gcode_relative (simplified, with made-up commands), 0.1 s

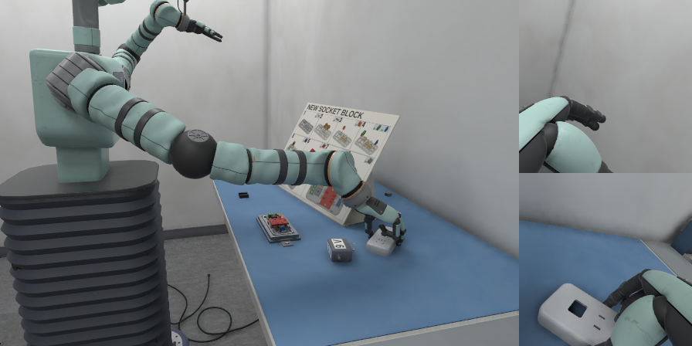R 675 -425 15, 25 23 -94, 67 -74 0, 31, tips 13 9 104, 12 68 105, 5 37 62. L 404 355 498, 84 -33 -42, -34 -94 7, 81, tips 13 10 103, 18 -89 104, 3 -89 105. Base. Camera 248 -1066 373, 21 94 -28, 98 -22 -1

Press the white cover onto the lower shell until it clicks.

T1 G91 G1 X0.0 Y0.0 Z0.0 A0.0 B0.0 C0.0 S13.6
T1 M100 (thumb) 0.1 5.9 -1.0
T1 M100 (index) 0.1 -5.5 -0.9
